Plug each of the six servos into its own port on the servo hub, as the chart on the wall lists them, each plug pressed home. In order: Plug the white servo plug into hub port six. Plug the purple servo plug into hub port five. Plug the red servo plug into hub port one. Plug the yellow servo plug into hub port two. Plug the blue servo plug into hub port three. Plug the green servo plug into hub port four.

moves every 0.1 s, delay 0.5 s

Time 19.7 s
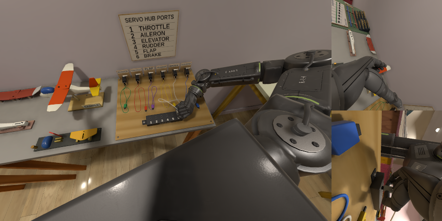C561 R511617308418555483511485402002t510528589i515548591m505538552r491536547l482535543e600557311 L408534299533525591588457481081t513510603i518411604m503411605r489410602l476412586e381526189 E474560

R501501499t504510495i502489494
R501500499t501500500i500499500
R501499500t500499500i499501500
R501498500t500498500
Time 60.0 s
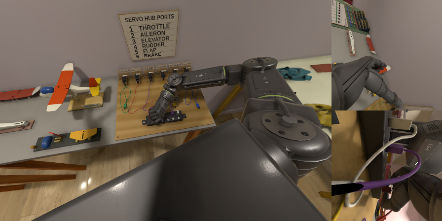C561 R481617301419554479514483402011t511522590i515554592m505537554r492535548l482535543e580571322 L408534299533525591588457481081t513510603i518411604m503411605r489410602l476412586e381526189 E474560

R510489502493510488500m500500501r500500502l500500501
R514485504491513484500r500500502l501499502
R516482506489514482500
R517481508489514482500
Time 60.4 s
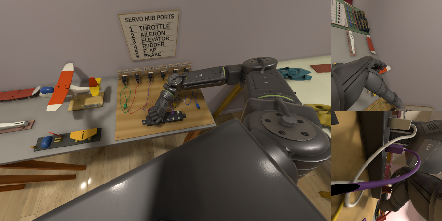C561 R481617301419555479513483402016t514519590i514560591m505537561r492534552l482534548e580570322 L408534299533525591588457481081t513510603i518411604m503411605r489410602l476412586e381526189 E474560

R517481511489514482500
R517481512489514482500
R517481513488515481500
R517482514488515481500
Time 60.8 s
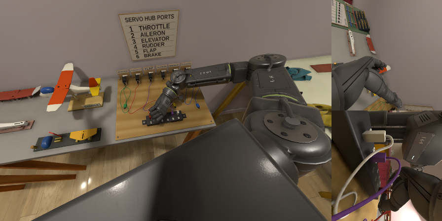C561 R484614303425564483499474403016t514520590i514559591m505537562r492534555l482533550e583567322 L408534299533525591588457481081t513510603i518411604m503411605r489410602l476412586e381526189 E474560

R517484516489515482500
R517486517489514482500
R517488518489514482500
R518491519489514481500
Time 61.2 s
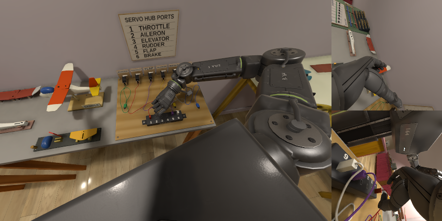C561 R490608307437577485478464409015t514520590i514559591m505537562r492534555l482533550e588561320 L408534299533525591588457481081t513510603i518411604m503411605r489410602l476412586e381526189 E474560

R519495520489515481500
R519500520489515481500
R519505519489515482500
R518510518489514482500t500502500i500499500
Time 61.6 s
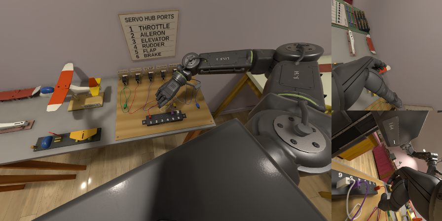C561 R496603312452586484455461420015t514520590i514559591m505537562r492534555l482533550e592556317 L408534299533525591588457481081t513510603i518411604m503411605r489410602l476412586e381526189 E474560

R516514516489514481500t500503500i500497499
R514519513489514481500t500501500i500499500
R512522511489515481500t500503499i500497499l500500499
R510525508489515481500t500500501i500500501l500499500e493499506
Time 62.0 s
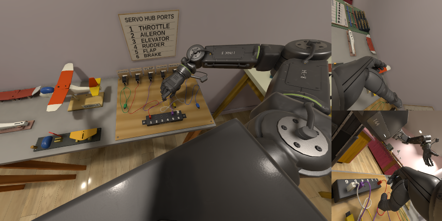C561 R502602318468593479435463434015t514520590i514559591m505537562r492534555l482533550e595553316 L408534299533525591588457481081t513510603i518411604m503411605r489410602l476412586e381526189 E474560

R507526506489515481500t500499501l500499500e490499508
R505527504489515481500l500500501
R504524503490514481500i500501500l500501500
R502521502490514482500
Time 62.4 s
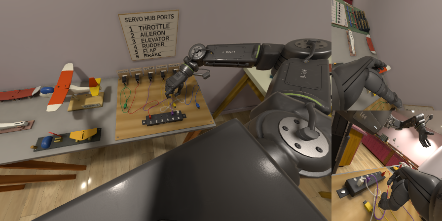C561 R508607323484594471418471450013t514522590i514557591m505537562r492534555l482533550e594553316 L408534299533525591588457481081t513510603i518411604m503411605r489410602l476412586e381526189 E474560

R501516501492512485500
R501511500493509488500
R501506499496506493500
hold
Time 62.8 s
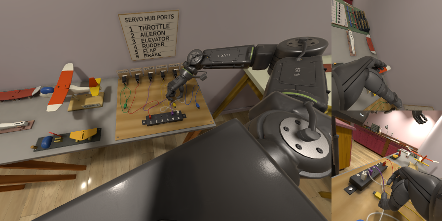C561 R510616325498592460406485468013t514521591i514557592m505537562r492534555l482532550e592553318 L408534299532525591588457481081t513510603i518411604m503411605r489410602l476412586e381526189 E474560

hold
hold
hold
R499501497
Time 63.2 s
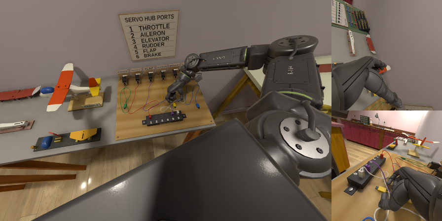C561 R511621326508587451402498481013t514521591i514558592m505537562r492534555l482533550e589553320 L408534299532525591588457481081t513510603i518411604m503411605r489410602l476412586e381526189 E474560

R498504495501499500500
R497507494
R498509494
R499508496500499500500
R500506497t500503500i500497500
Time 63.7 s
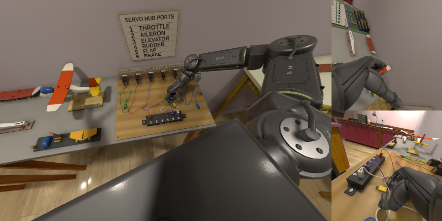C561 R511621326508586450401500483013t514521591i514558592m505537562r492534555l482533550e588553320 L408534299533525591588457481081t513510603i518411604m503411605r489410602l476412586e381526189 E474560

R500504499500499500500t501505499i501495500
R500504499i500496501
Rt500503500i500496501
Ri500496500
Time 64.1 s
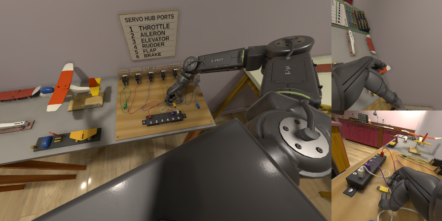C561 R510624324509587451402500482013t514521591i514557592m505537562r492534555l482533550e588554321 L408534299533525591588457481081t513510603i518411604m503411605r489410602l476412586e381526189 E474560

Rt500498500i500499500
Rt500504498i501495498m500500499r500500499l500500499
Rt501510495i502490495m500500497r500500497l500500498
R502501499t501514493i502487493l501500498
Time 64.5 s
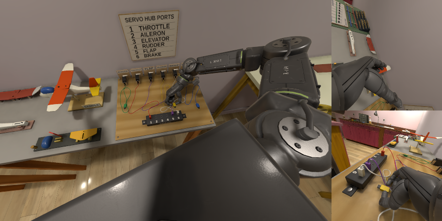C561 R510625324509587451402500481007t515525590i515553591m505537562r492534555l482533550e587555321 L408534299533525591588457481081t513510603i518411604m503411605r489410602l476412586e381526189 E474560

R502497499i502488494m500500497l501500498
R501492499501500501500t501513494i500488494m500500497r500500498l501500498
R501484499503497504500t501511495i498489494r500500498l500500498
R500478499505494508500t501507498i498492497m500500497r500500498l500500498
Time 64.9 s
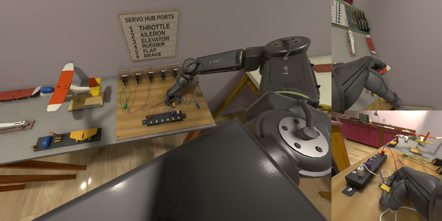C561 R510625324509587451402500481004t515527590i516550590m505537561r492534555l482533550e587555322 L408534299533525591588457481081t513510603i518411604m503411605r489410602l476412586e381526189 E474560

R501474498507490512500t502506498i496494498r500500498l500500498
R500473498509489514500m500500498r500500498
R501480499507491511500t502507497i500492496m500500498r500500498l500501498
Rr500501498
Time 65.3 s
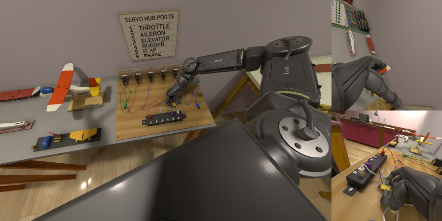C561 R510624324509587451402500481002t514528589i519549591m505537557r492534552l483533547e587554321 L408534299533525591588457481081t513510603i518411604m503411605r489410602l476412586e381526189 E474560

hold
R500499499m500501499l500501499
hold
Rr499501499
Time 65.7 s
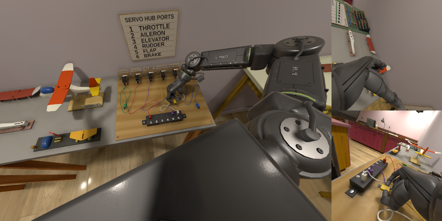C561 R510616324502591459405489471002t514528590i516549592m505537555r492534549l482533545e591553319 L408534299533525591588457481081t513510603i518411604m503411605r489410602l476412586e381526189 E474560

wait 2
R500497499502497504500
R500493498505494508500
R498489497508490513500
R497485495510488516500
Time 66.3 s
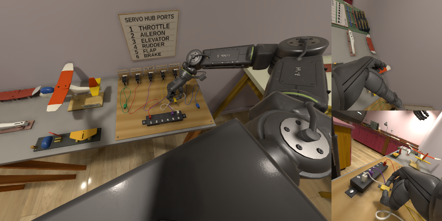C561 R510615324500592461406487468003t514528590i516549592m505538553r491535547l482535543e592553318 L408534299533525591588457481081t513510603i518411604m503411605r489410602l476412586e381526189 E474560

R495484493511487517500
R492484491512487518500
R490486488512487518500
R488488487512487518500
R488490486511486518500
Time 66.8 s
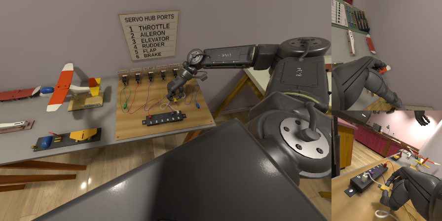C561 R510613324496594465409482462003t514528590i516549592m505538553r491535547l482535543e593553317 L408534299533525591588457481081t513510603i518411604m503411605r489410602l476412586e381526189 E474560

R487492486511486518500r500501500
R486494485511486518500t501510496i501490495
R486496485512487518500t502511495i502489494
R486497485512487518500t502510495i502490494
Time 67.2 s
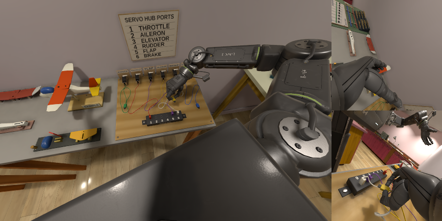C561 R507608322481595476421471446003t514528590i516549592m505538553r491535547l482535543e595553315 L408534299533525591588457481081t513510603i518411604m503411605r489410602l476412586e381526189 E474560

R486499484512487518500t502508496i500492495
R486501484511486518500i496493496
R486502484511486518500t501508497e494505505
R487503485511486519500
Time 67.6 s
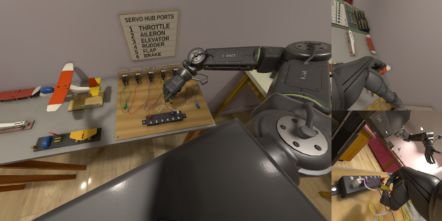C561 R502605318466592483437464431003t514528590i516549592m505538553r491536547l482535543e595554315 L408534299533525591588457481081t513510603i518411604m503411605r489410602l476412586e381526189 E474560

R487505485512487518500
R488507485512487518500
R488508486512487518500
R490510487512486518500
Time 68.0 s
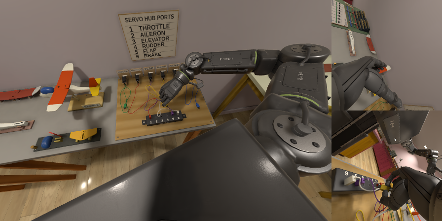C561 R497605313450586489456464418003t514528591i516549592m505538553r491536547l482535543e594556316 L408534299533525591588457481081t513510603i518411604m503411605r489410602l476412586e381526189 E474560

R491511488512486518500
R493512489511486518500
R495511491511486518500
R497510494512487518500
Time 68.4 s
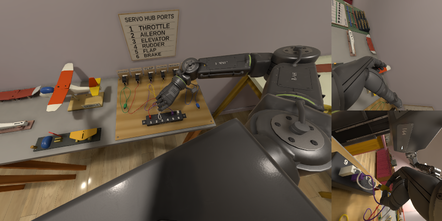C561 R492606308435575491476468408003t514528591i515549592m505538553r491536547l482535543e592558317 L408534299533525591588457481081t513510603i518411604m503411605r489410602l476412586e381525189 E474560

R498508495512487518500
R499506497510489515500
R500505498507491511500
R500503498504495507500
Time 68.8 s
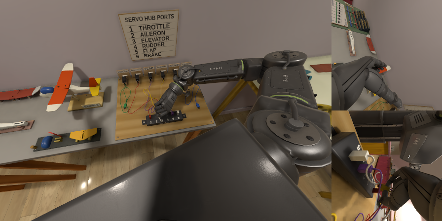C561 R488609304422562488497477403003t514528591i515549592m505538553r491536547l482535543e590563318 L408534299533525591588457481081t513510603i518411604m503411605r489410602l476412586e381525189 E474560

hold
hold
hold
hold
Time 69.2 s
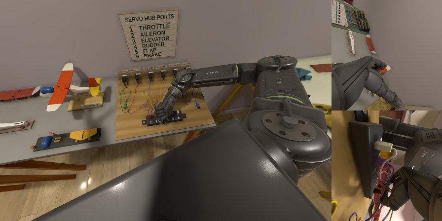C561 R487611303413547483515491401003t514528591i515549592m505538553r491536547l482535543e588567319 L408534299533525591588457481081t513510603i518411604m503411605r489410602l476412586e381525189 E474560

hold
hold
hold
hold
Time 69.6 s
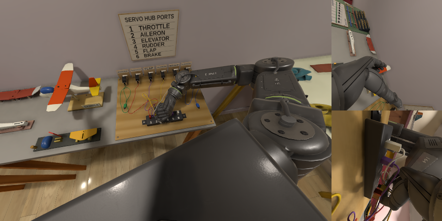C561 R487612302411542480519496402003t514528591i515549592m505538553r491536547l482535543e587568319 L408534299533525591588457481081t513510603i518411604m503411605r489410602l476412586e381525189 E474560

hold
hold
R501500500506500500500
R501502500510500501500
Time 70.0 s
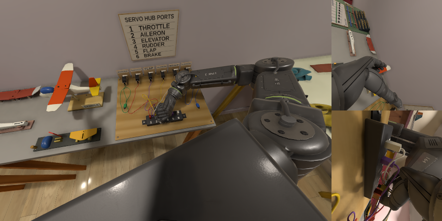C561 R487612302411542481519496402003t514528591i515549592m505538553r491536547l482535543e587568319 L408534299533525591588457481081t513510603i518411604m503411605r489410602l476412586e381526189 E474560

R501503500
R500504499506500500500
R500504499
hold
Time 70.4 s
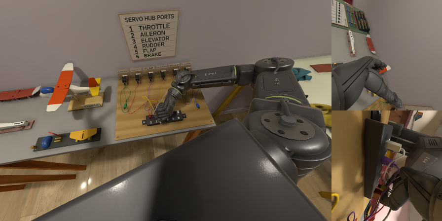C561 R487612302411542481519496402003t514528591i515549592m505538553r491536547l482535543e587568319 L408534299533525591588457481081t513510603i518411604m503411605r489410602l476412586e381526189 E474560

R500502499
hold
hold
Rt502509496i502491496
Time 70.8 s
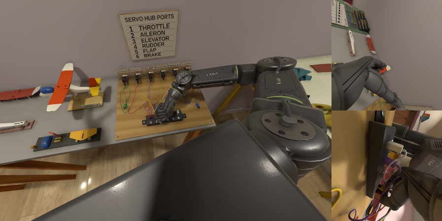C561 R487613303411543484519504402003t514528591i515549592m505538553r491536547l482535543e588567318 L408534299533525591588457481081t513510603i518411604m503411605r489410602l476412586e381526189 E474560

Rt502511495i502490495
Rt502512494i502488493
R501500500t502514493i502487492
R501501500498500499500t503519488i502482487
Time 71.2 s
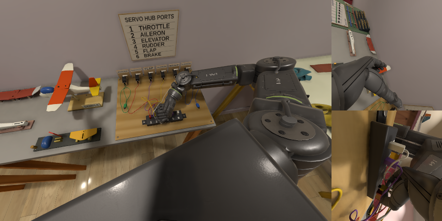C561 R487614303411544485519505402003t514528591i515549592m505538553r491536547l482535543e588567318 L408534299533525591588457481081t513510603i518411604m503411605r489410602l476412586e381526189 E474560

R500502502494501495500t504522486i501479484
R500502501490502492500i503479483
R500503501488503490500t505522485i504478482
R500504501490503490500
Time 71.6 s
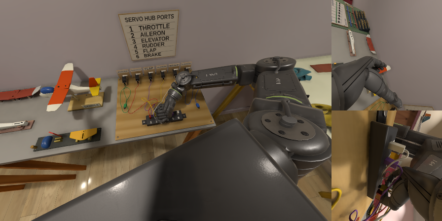C561 R487614303411544485519505402002t514529591i519549593m505538553r491536547l482535543e588567319 L408534299533525591588457481081t513510603i518411604m503411605r489410602l476412586e381526189 E474560

R500505500492502493500
R500506500
R500506500498501498500
R501507500
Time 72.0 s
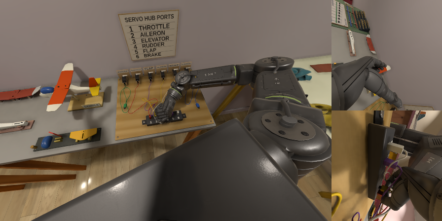C561 R487614303414547483518497402002t512529591i515550593m505538553r491536547l482535543e587568319 L408534299533525591588457481081t513510603i518411604m503411605r489410602l476412586e381525189 E474560

R500506500
R500505500
hold
hold
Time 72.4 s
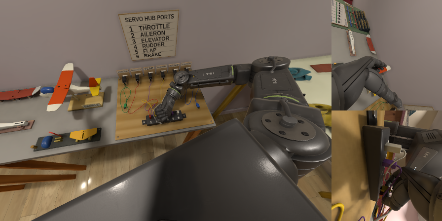C561 R487616303417552480515488402002t511529590i516550593m505538553r491536547l482535543e586568320 L408534299533525591588457481081t513510603i518411604m503411605r489410602l476412586e381525190 E474560

R500504499
hold
hold
R500502499
